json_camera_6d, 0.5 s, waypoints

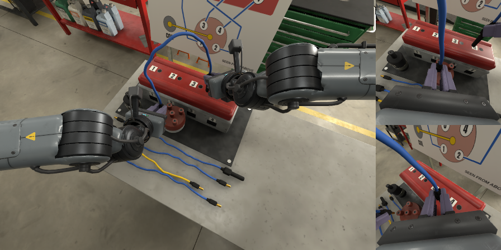R 71 -146 520, -32 -37 87, 92 -36 18, 15. L -87 -48 521, 22 -42 88, 96 26 -12, 14. Base. Head -10 64. Camera 636, 0 -44 -90
{"right": {"position": [0.071, -0.146, 0.520], "rotation": [-0.246, -0.856, -0.456, 0.917, -0.358, 0.178], "gripper": 0.015}, "left": {"position": [-0.087, -0.048, 0.521], "rotation": [0.175, -0.870, -0.460, 0.959, 0.256, -0.120], "gripper": 0.014}, "base": [0.000, 0.000, 0.000], "head": [-0.175, 1.116]}

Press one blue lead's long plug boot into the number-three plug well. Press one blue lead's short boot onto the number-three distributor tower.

{"right": {"position": [0.069, -0.147, 0.529], "rotation": [-0.247, -0.855, -0.456, 0.916, -0.360, 0.179], "gripper": 0.000}, "left": {"position": [-0.081, -0.049, 0.530], "rotation": [0.173, -0.871, -0.460, 0.959, 0.255, -0.121], "gripper": 0.000}, "base": [0.000, 0.000, 0.000], "head": [-0.177, 1.116]}
